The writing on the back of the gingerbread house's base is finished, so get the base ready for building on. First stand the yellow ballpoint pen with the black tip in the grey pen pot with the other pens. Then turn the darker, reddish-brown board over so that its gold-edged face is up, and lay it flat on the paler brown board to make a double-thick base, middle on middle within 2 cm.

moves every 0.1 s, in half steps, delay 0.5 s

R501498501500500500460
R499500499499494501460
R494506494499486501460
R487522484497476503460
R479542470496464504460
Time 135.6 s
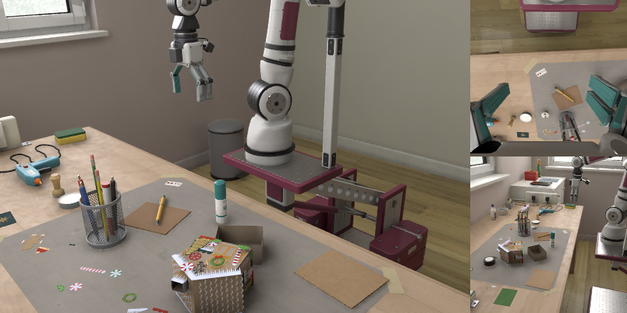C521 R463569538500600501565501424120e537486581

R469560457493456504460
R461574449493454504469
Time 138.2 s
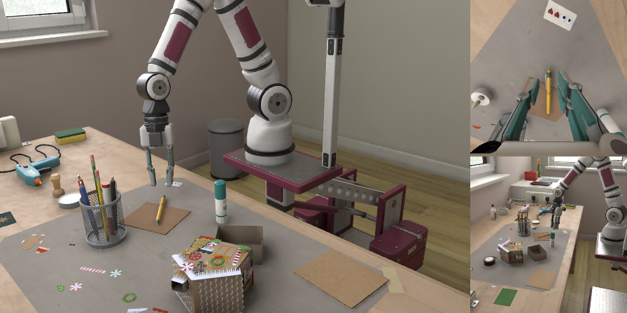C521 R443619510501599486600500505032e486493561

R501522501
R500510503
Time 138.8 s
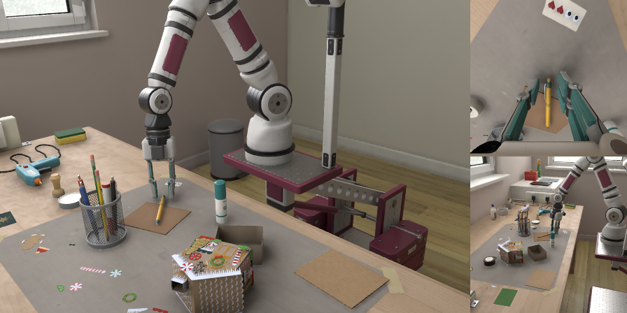C521 R443629510501599486600500506032e480496558

R500496503
hold
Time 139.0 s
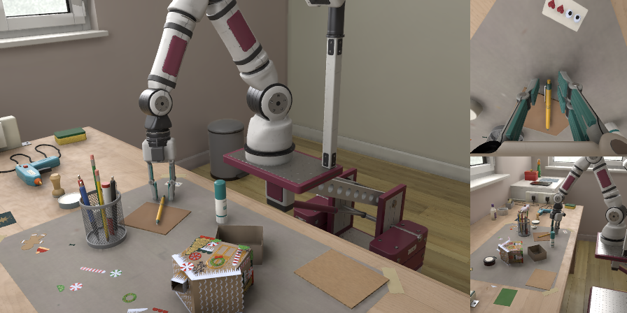C521 R443629510501599486600500506032e479497557

R501496501
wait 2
R501496501501500501477
hold
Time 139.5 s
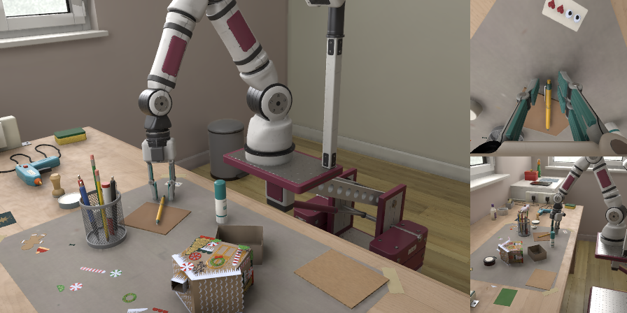C521 R443629510501599486600500506032e479497557

R501496501500500500500
hold
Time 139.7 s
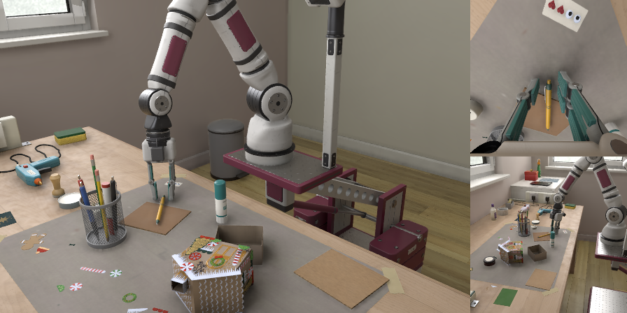C521 R443629510501599486600500506032e479497557

hold
hold
R500482500500498500495
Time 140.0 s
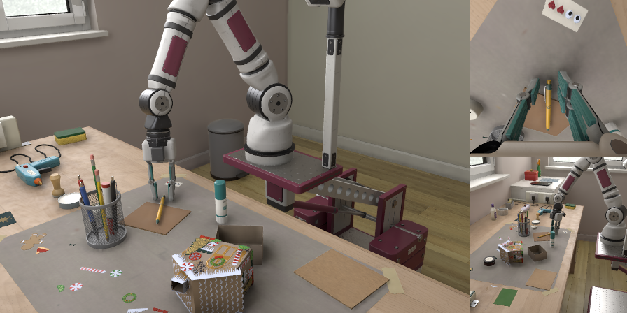C521 R443629510501599486600500506032e479497557

R499464496503496500500
R499438490513490502500
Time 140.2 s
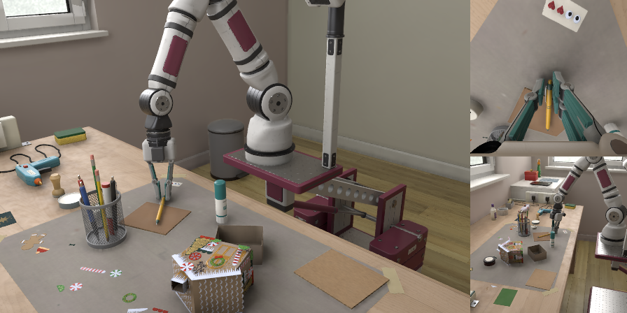C521 R443629510500599486600500505013e479497557

R497414483521480504500
R495398477532470507500
R490392470541462510500
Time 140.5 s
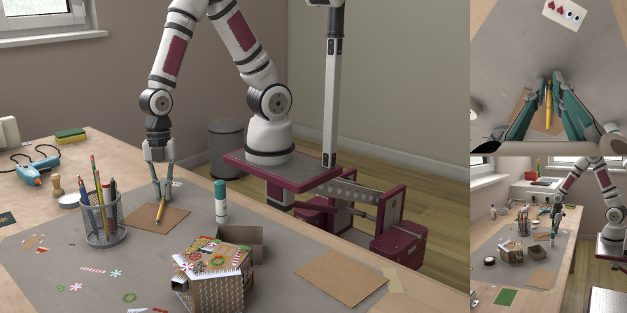C521 R443629510500599486600500506013e479497557

R486386460545460514500
R485384453547458519500
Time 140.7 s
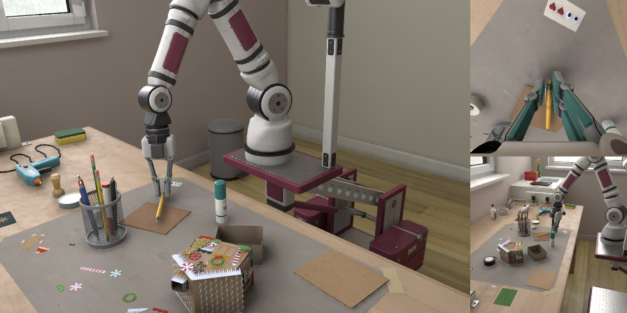C521 R443626510501599487600500507013e481495558

R482386448545458523500
R479390445542458526500
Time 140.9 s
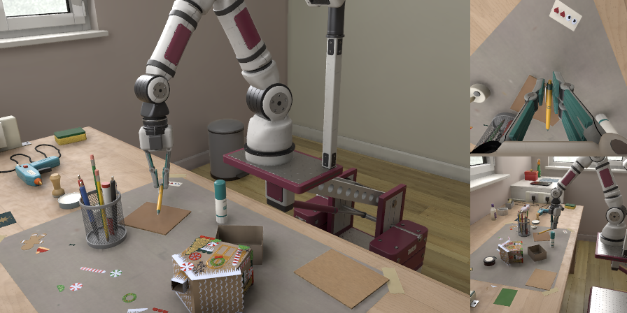C521 R442617508500600495599501514013e487493557

R478388440539456531500
R479396439537456534500
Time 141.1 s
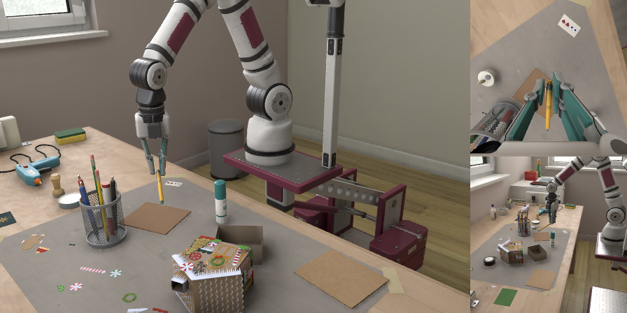C521 R441605505496599509596502528013e491493555

R478400435535454538500
R476410433534454543500
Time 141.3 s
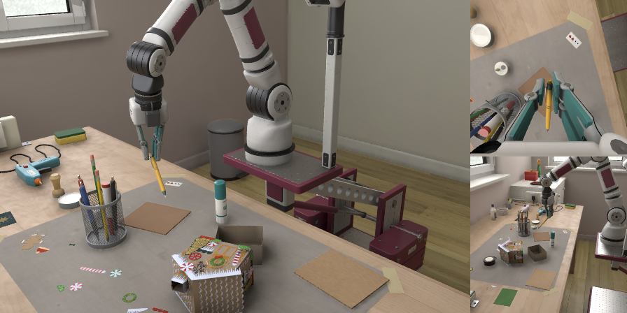C521 R440596501489597521592502539013e492493550

R478422438528454545500
R479436442522454548500
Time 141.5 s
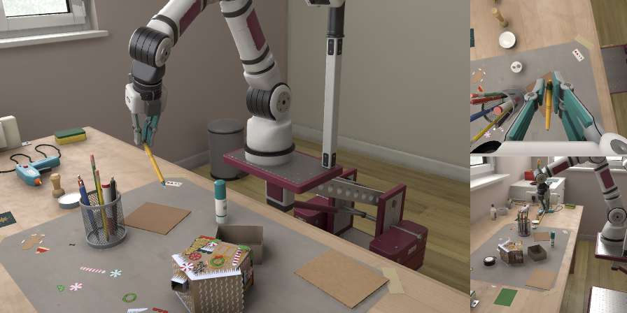C521 R437580493473589536582502557013e493495545

R481454449518452550500
R483474457515454550500
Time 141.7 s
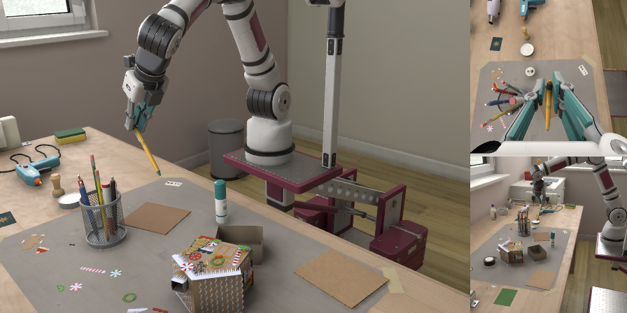C521 R434569487456580542571503570013e495496540

R488494465511456548500
R492510472507462541500
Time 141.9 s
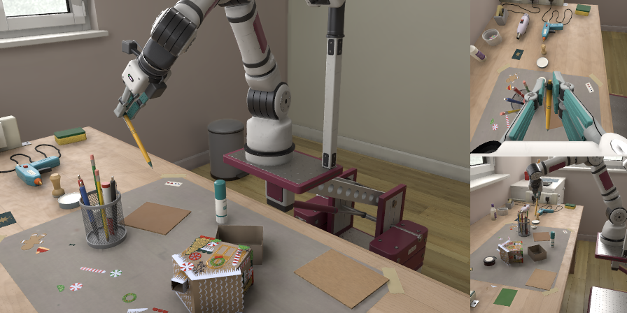C521 R432561481442570542562503579013e497498536

R496516484505472528500
R499514493503482517500
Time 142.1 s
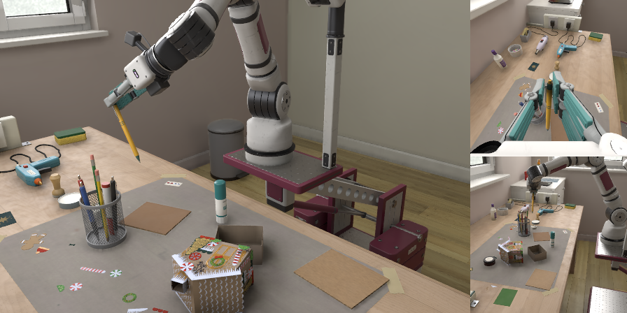C521 R430552473421551535543504590013e500498534

R501506499
hold
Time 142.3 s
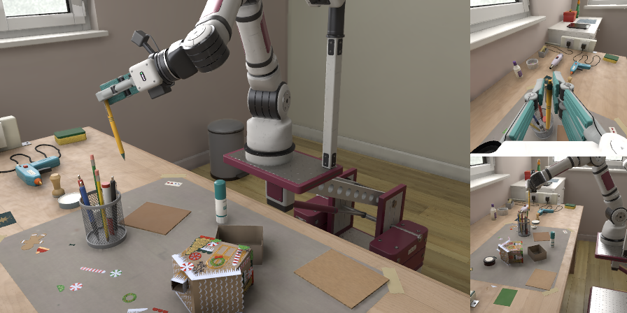C521 R428549468408533523526505596013e502497535

R500498503500500500500
hold
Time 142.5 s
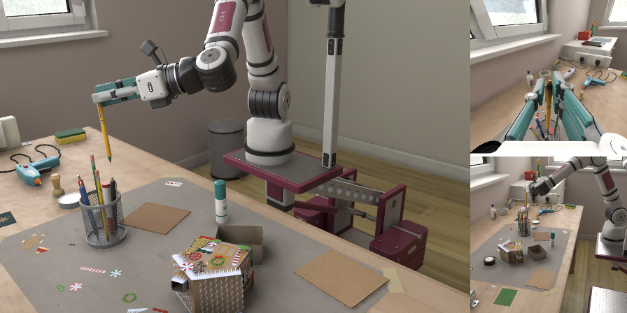C521 R427550464402517510511505599013e503497535

hold
hold
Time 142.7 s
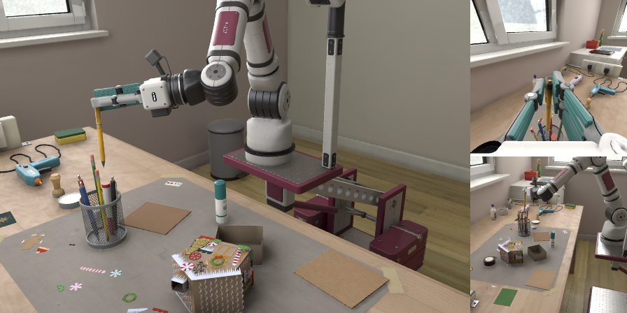C521 R427552463401510503503505600013e503497534

hold
R501496504
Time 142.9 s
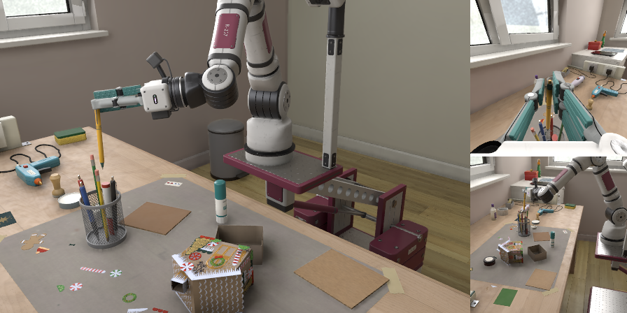C521 R427553463400509502502505600013e503497534

hold
hold
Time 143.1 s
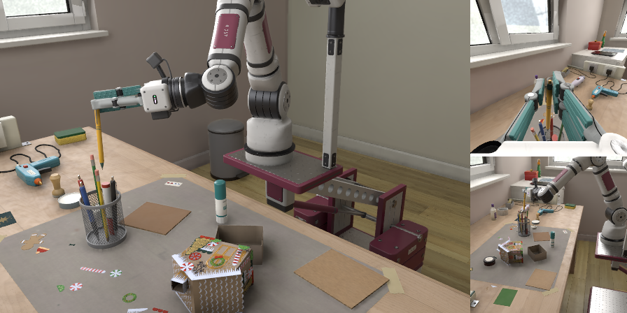C521 R426553463400509502502505600013e503497534

hold
R500506503
R497518503
R496536501
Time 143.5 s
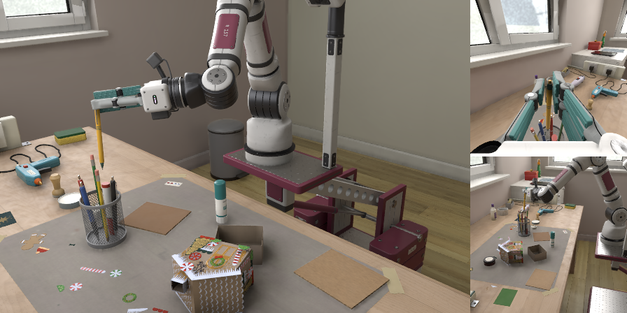C521 R427553463400509502502505600013e503497534

R496550501
R497560500e478524469
R500564500
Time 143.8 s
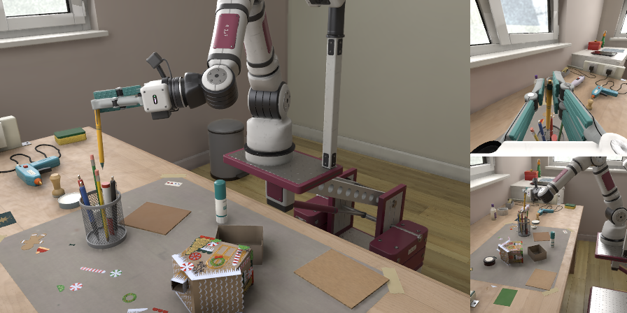C521 R427553463400509502502505600013e503497534

R497566500
R497566500
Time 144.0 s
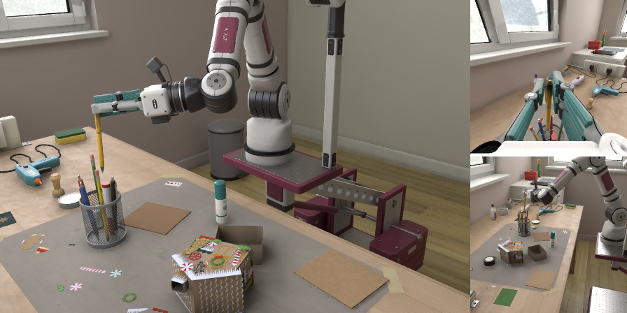C521 R426556463400509502502505600013e503498533

R497562500
R500560500
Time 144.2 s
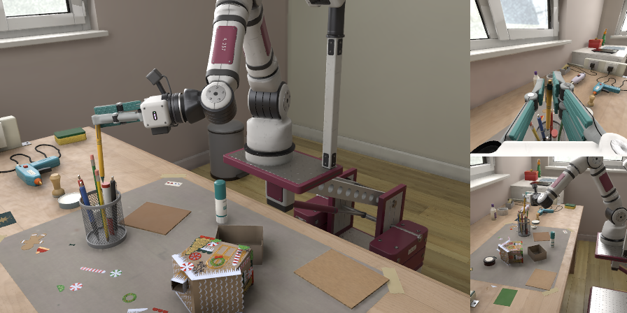C521 R426563463400509502502505600013e502500530

R500552500
R500540500
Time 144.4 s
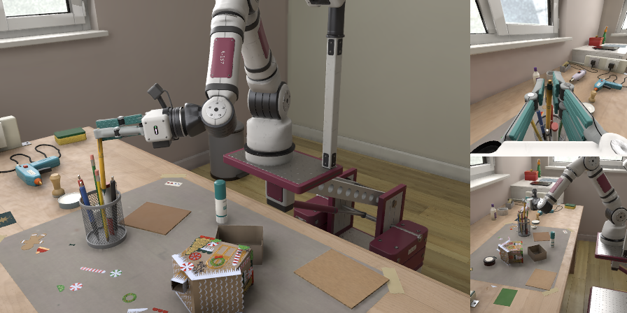C521 R425571463400509502502505600013e499503526

R501522501
R500510503
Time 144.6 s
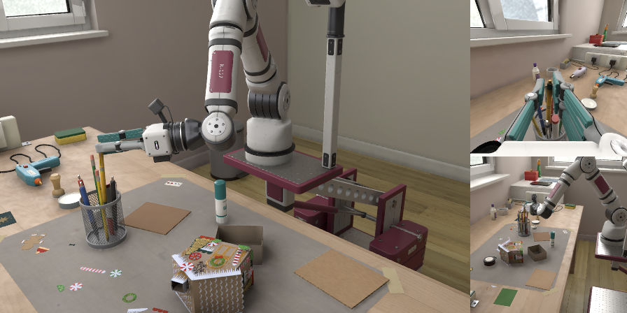C521 R425578462400509502502505600013e497506522

R500502503
hold
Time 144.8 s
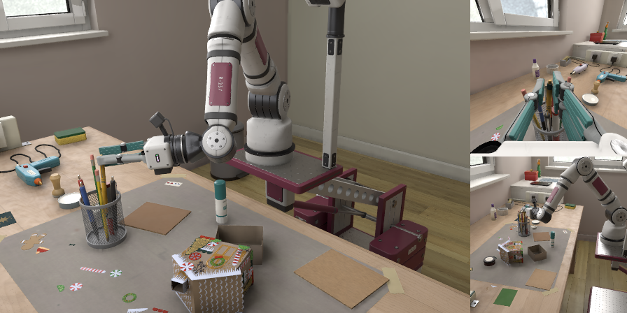C521 R425584462400509502502505600013e496510518

hold
hold
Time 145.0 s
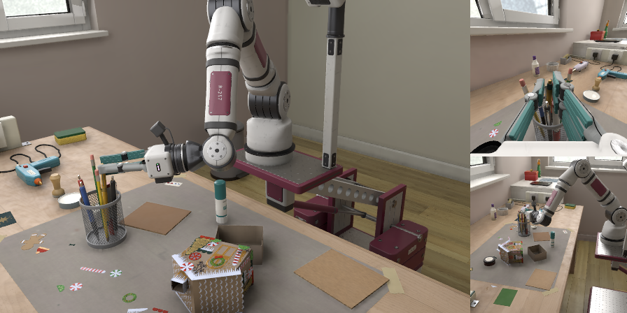C521 R425589462400509502502505600013e495513515

R501496501500500500510
R501496501500500500509
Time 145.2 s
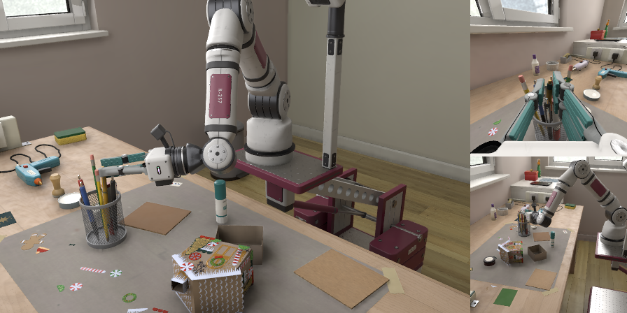C521 R425591462400509502502505600013e494514514

hold
R500496503
hold
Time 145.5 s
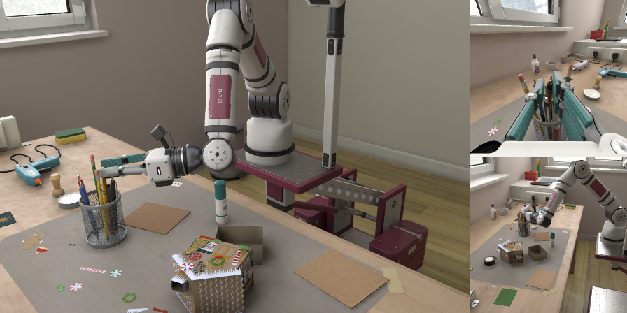C521 R425591462400510502502505600013e494514514

hold
hold
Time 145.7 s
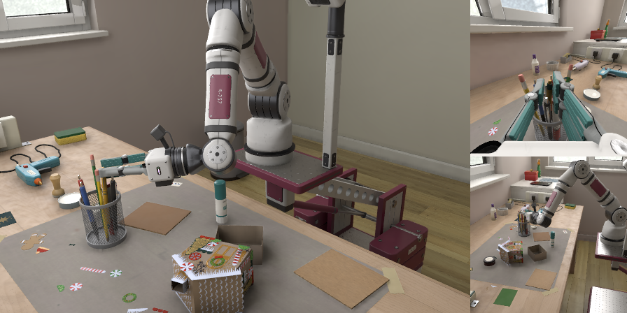C521 R425591462400510502502505600018e494514514

R503486503499500499500
R506474506499502493500
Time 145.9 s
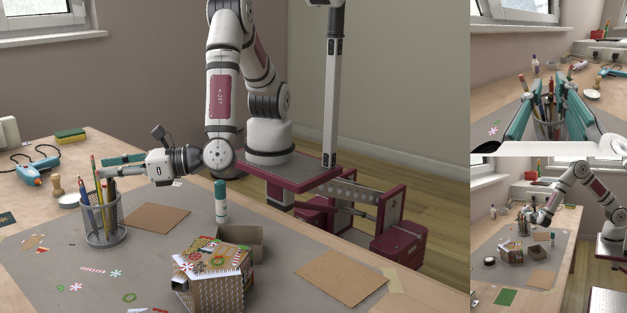C521 R425591462400510502502505600022e494514514

R514466511500506480500
R521468519499508465500
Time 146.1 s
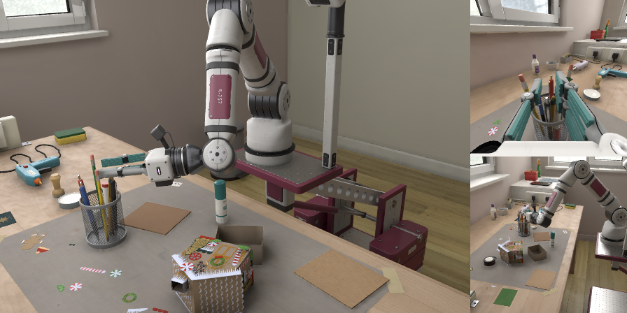C521 R425591462400510502502505600022e494514514

R528482528498512449500
R532502536496516439500
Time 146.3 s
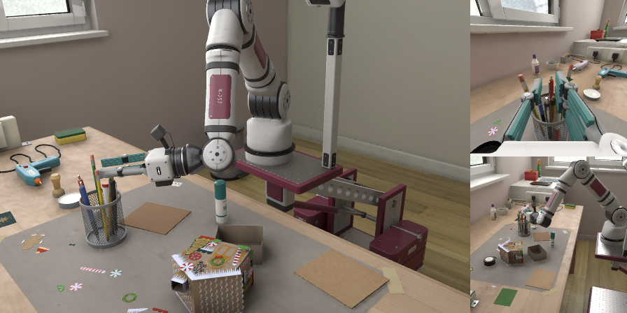C521 R425591462400510502502505600022e494514514

R534524540492516435500
R532544544491516433500
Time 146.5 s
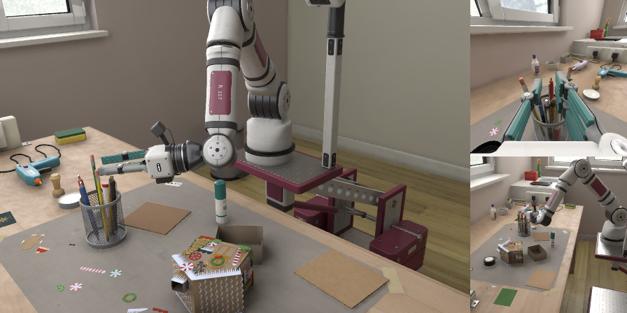C521 R425588462401512502503505600022e495512516

R529556547488516433500
R528564548486516432500
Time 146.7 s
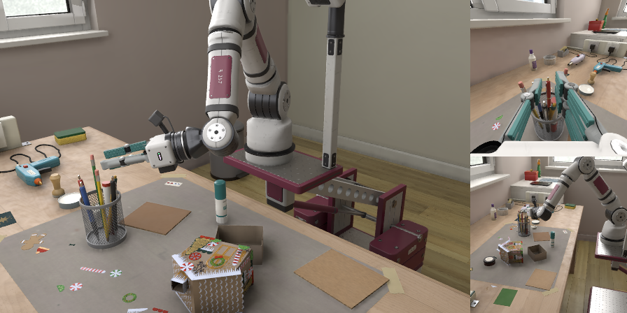C521 R427586463402520505506504600022e496506522

R525568545484516435500e446500545
R521570538482516436500
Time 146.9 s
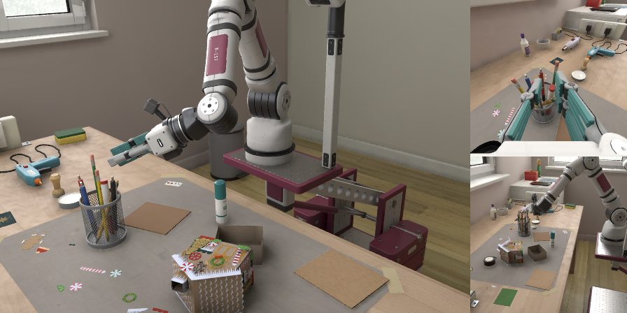C521 R431585468412545511514503599022e496501530

R515566533482516439500
R513558524481514446500
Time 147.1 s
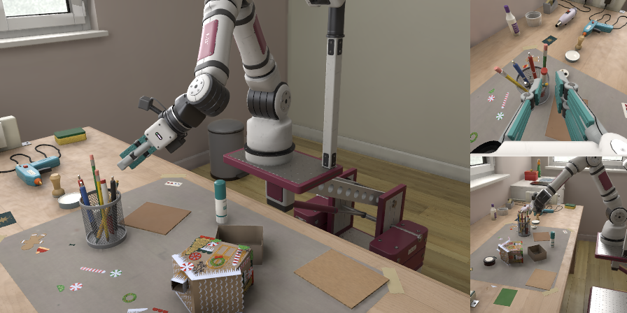C521 R434590472426566514520503598022e495499535

R508542517483510460500
R506526511490506476500
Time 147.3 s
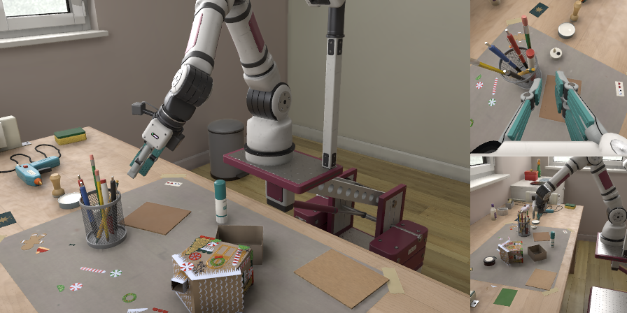C521 R437598478446583514527502596022e491497540

R504510504496504487500
hold
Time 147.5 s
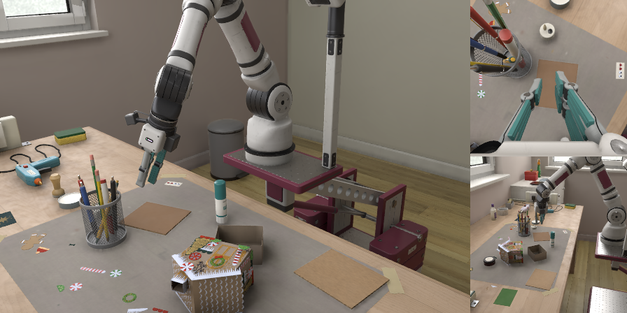C521 R439604481462592511531501595022e484498545

hold
R501506504500500500540
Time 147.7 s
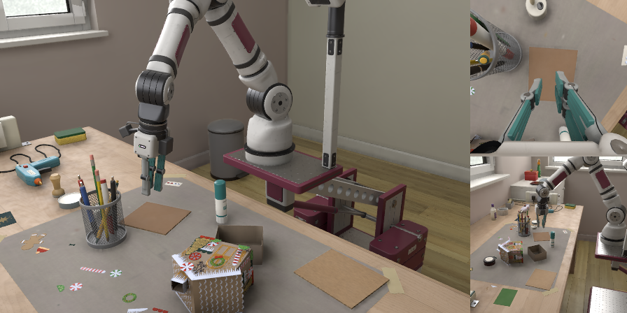C521 R441611483483598506537501593022e477500549

R499516504500500500540
R499528504501500501540
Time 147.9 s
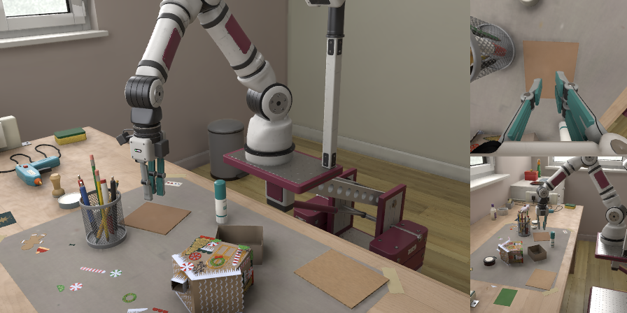C521 R442615485497600500540501592022e473502551

R499540504501500501540
R500542503500500500531
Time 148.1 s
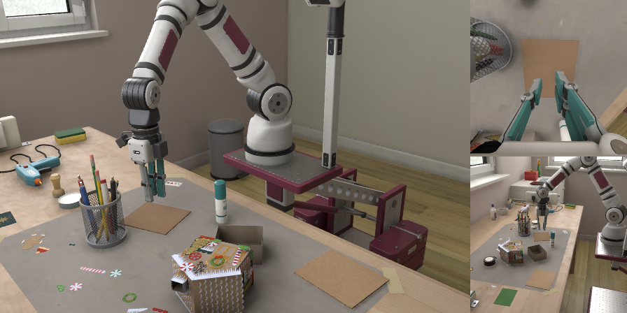C521 R442616485500600499541501591022e472503551

R501538501
R500530503
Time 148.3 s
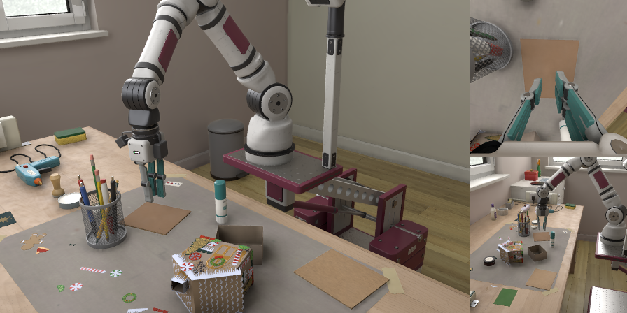C521 R442617485500600499541500591023e471503551

R500522503
R501514501
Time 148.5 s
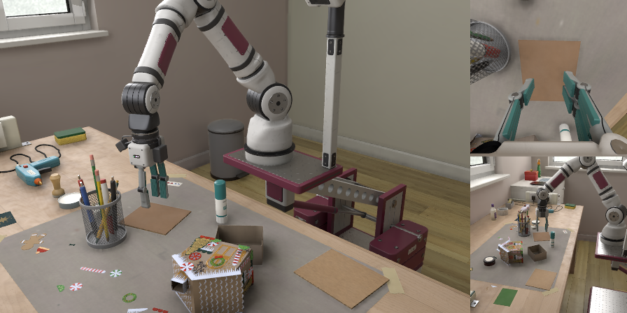C521 R441620485500600500541500591062e470504550

hold
R501498501
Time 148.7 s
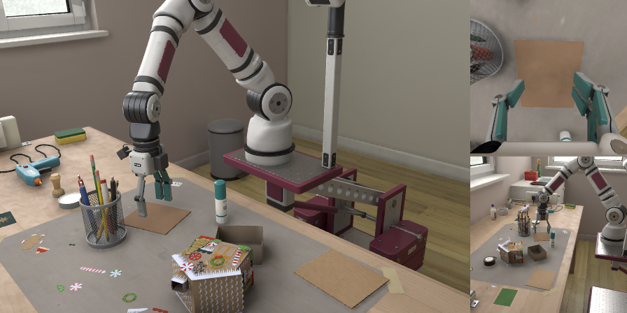C521 R441625486500600500541500591089e468506548

hold
hold
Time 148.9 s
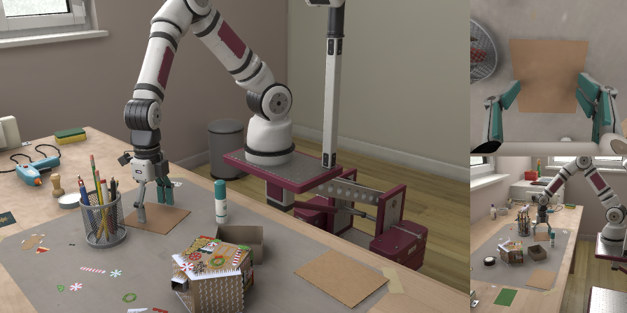C521 R441629486500600500541500591093e466508547

R504500504500502500500
R511500509
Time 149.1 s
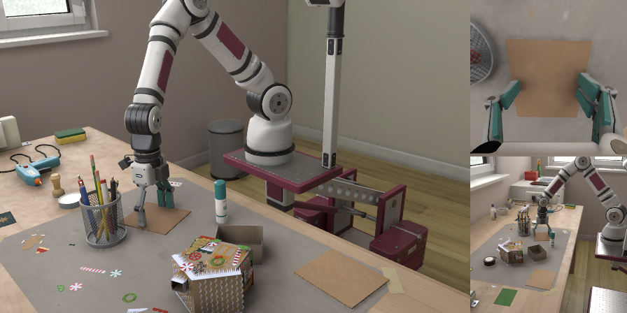C521 R441631486500600500541500591093e466509546

R524502521500504500500
R537502534500506500500
R546502547500508500500
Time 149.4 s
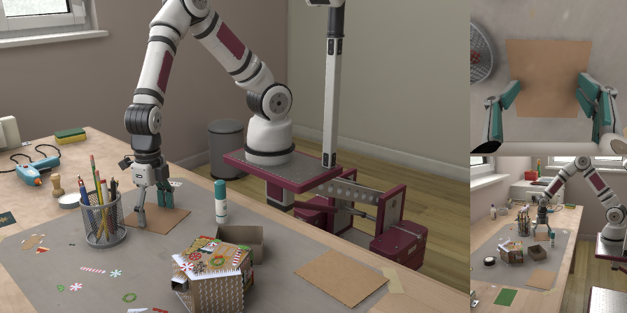C521 R441631486500600500541500591093e466509546

R552502556500508500500
R552502558501508499500
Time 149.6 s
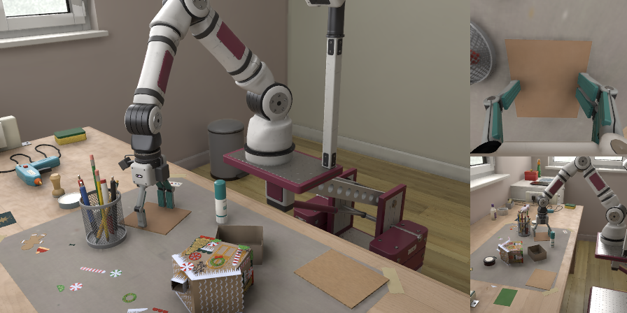C521 R442631486500600500542500591093e466509546

R553502560501510499500
R556502560501510499500
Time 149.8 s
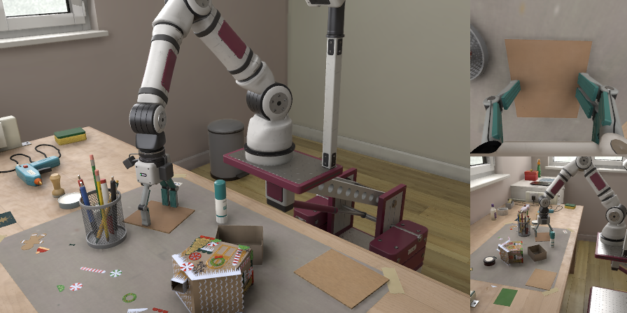C521 R444631488500600500543500590093e467507546

R556502557501510499500
R560502553501512499500
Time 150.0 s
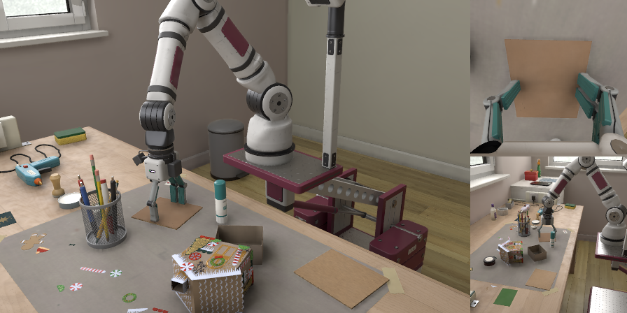C521 R449631493499600500546500589093e470504548

R566502544501512499500
R570502532501512499500
